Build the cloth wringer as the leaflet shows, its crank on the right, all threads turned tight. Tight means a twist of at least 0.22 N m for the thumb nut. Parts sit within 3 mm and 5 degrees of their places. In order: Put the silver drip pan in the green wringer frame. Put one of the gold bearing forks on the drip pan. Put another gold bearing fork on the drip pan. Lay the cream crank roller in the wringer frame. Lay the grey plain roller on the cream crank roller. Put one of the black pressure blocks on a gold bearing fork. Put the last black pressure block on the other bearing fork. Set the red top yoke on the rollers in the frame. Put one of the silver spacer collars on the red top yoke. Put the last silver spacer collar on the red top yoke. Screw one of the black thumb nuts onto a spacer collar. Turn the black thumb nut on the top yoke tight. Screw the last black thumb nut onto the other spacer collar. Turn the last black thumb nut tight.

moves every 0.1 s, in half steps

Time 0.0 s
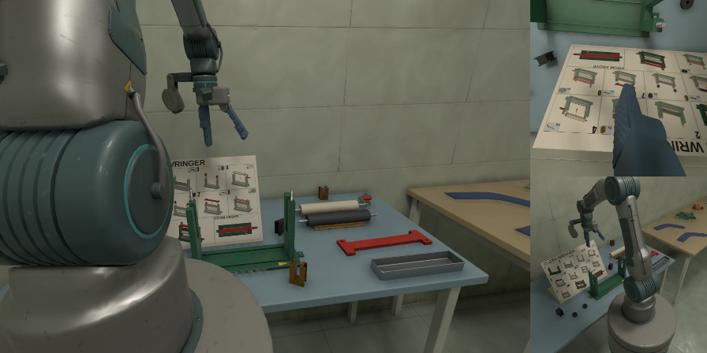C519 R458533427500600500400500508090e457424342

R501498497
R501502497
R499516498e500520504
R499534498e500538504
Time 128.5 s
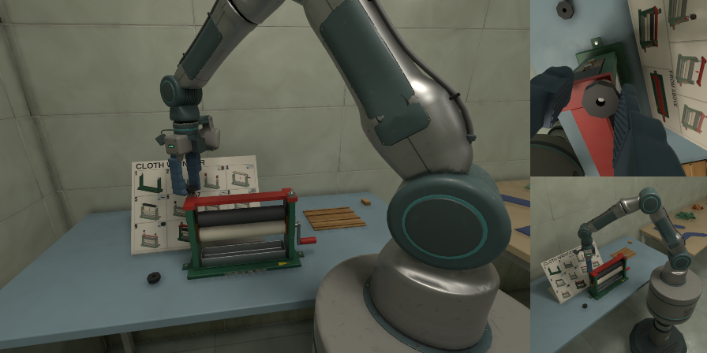C519 R446560411500600501540499592042e514451361

R502498499500496500500
R499498503500474500500
R497498506500448500500
R491498505500416500500
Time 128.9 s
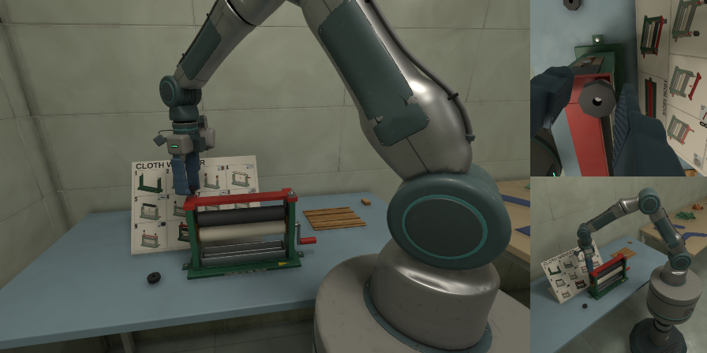C519 R446560412500600501516499599042e513452361

R486498499500394500500
R481496494500382500500
R483496489500380500500
R487498484500380500500
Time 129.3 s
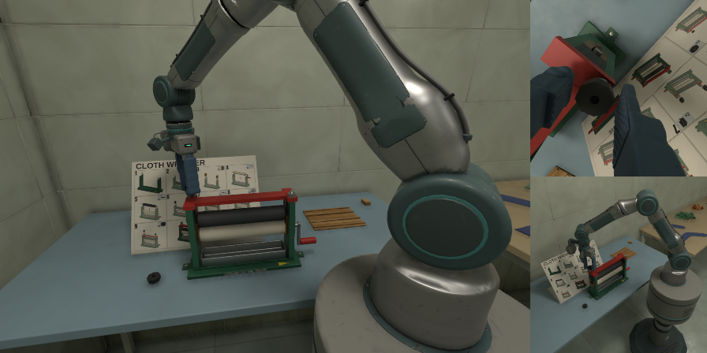C519 R442560411501600501438500578042e511453362

R490498481500382500500
R491498480500382500500
R495496478500380500500
R501496477498380501500
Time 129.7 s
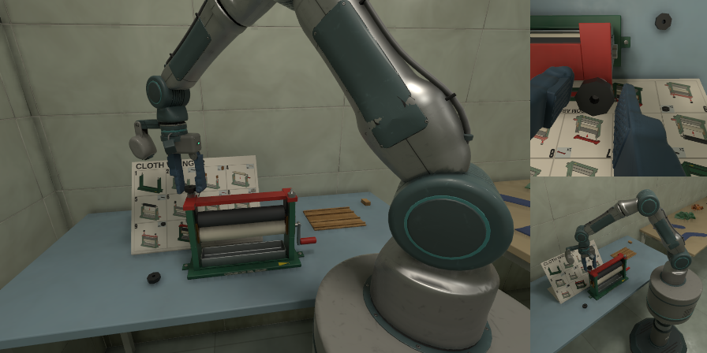C519 R440560407500600501400500505042e510453360

R506496477498380501500
R509498479500382500500
R512498480500382500500
R518498483499382498500
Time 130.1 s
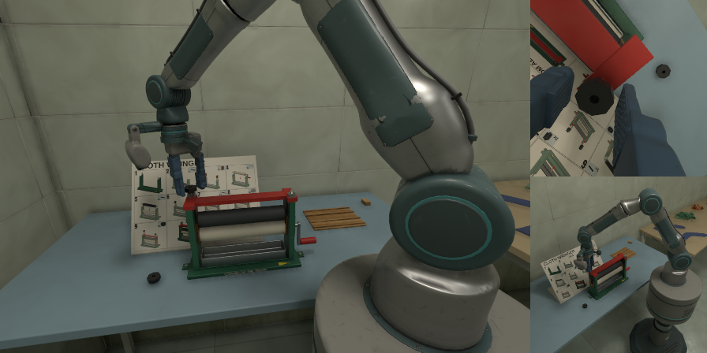C519 R442561403500600501430501428042e512451358

R520496487499380498500
R522496490500380500500
R522496495500380500500
R522498499499382498500
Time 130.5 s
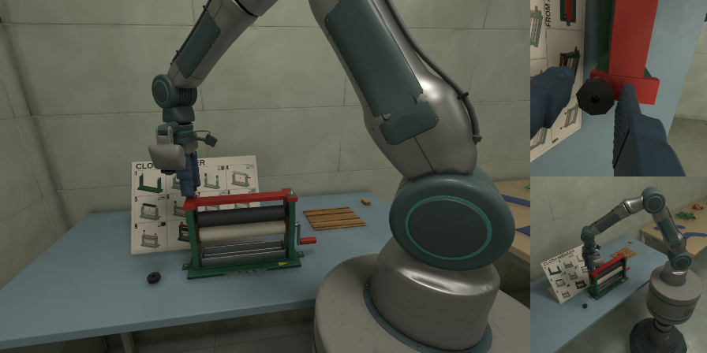C519 R445560402500600501498501400042e515449356

R521498505499382498500
R520498508499380498500
R519496510500380500500
R516496514500380500500
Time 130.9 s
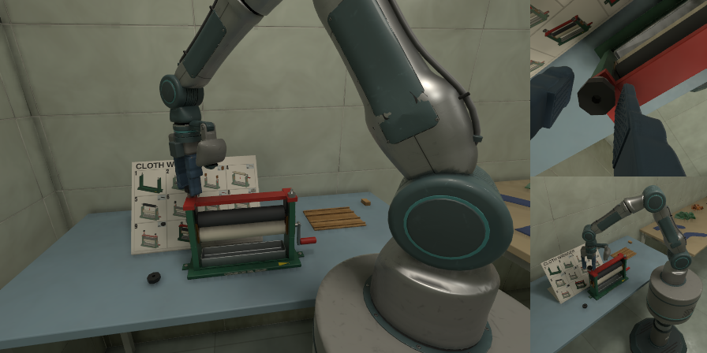C519 R449561404500600500580500441042e516449357

R511496517500382500500
R505498518500382500500
R500498518502386499500
R495498512502410499500
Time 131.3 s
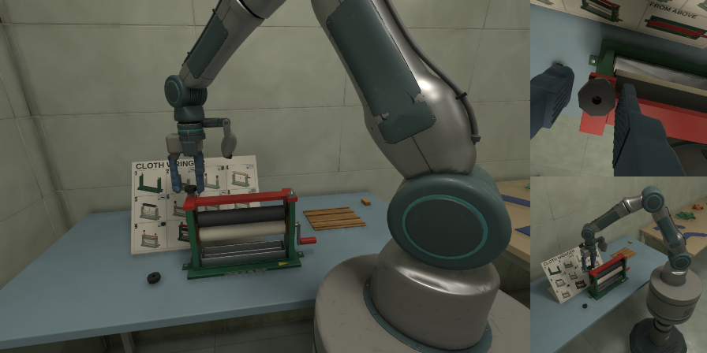C519 R450561408500600501598500518042e516449359

R491496505500440500482
R496498500500470500500
hold
hold
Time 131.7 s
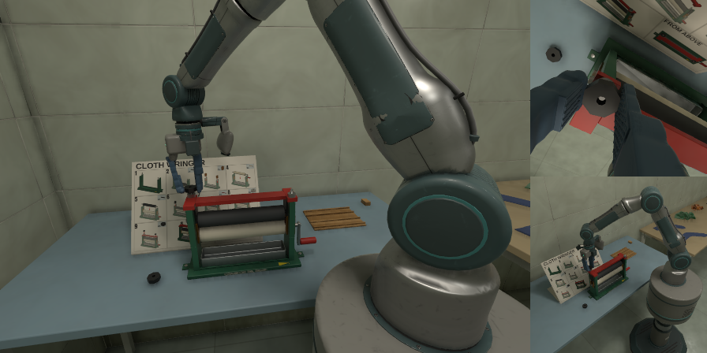C519 R449560409501600500593499537031e515450359

R501498497501506502500
R503498494501536502492
R503498489501570502500
R503498485501596502500
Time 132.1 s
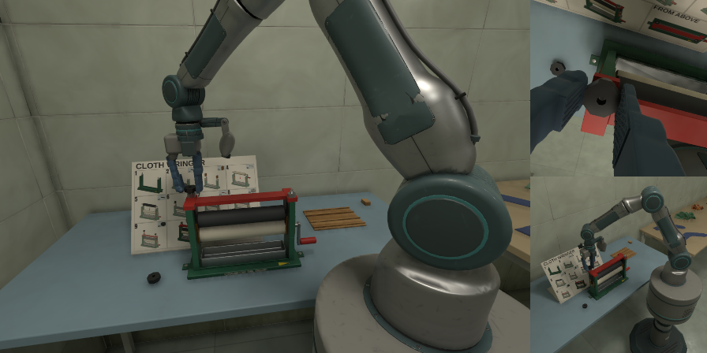C519 R449561407500600501600499505030e516450359

R500498484501610502500
R498498483500616500500
R494498485500618500500
R492498486501618502500
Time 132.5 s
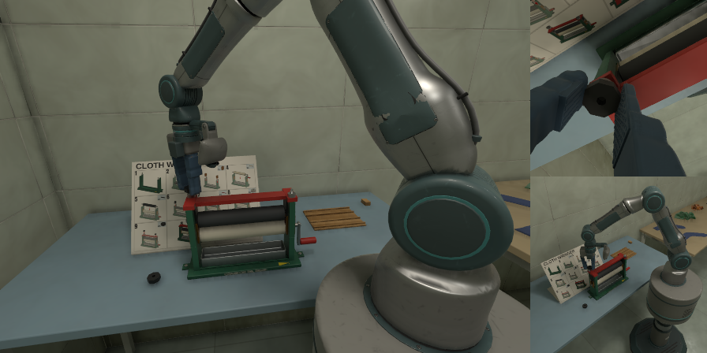C519 R448561405501600501571500430030e516449357

R489498488501618502500
R488498490501616502500
R487498493501616502500
R486498496501618502500
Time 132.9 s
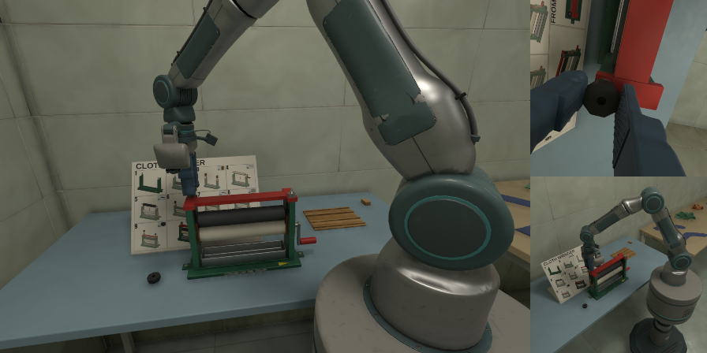C519 R445561403501600500496500400030e514450357

R486498499503618501500
R486498503503618501500
R487498505503616501500
R489498508503616501500
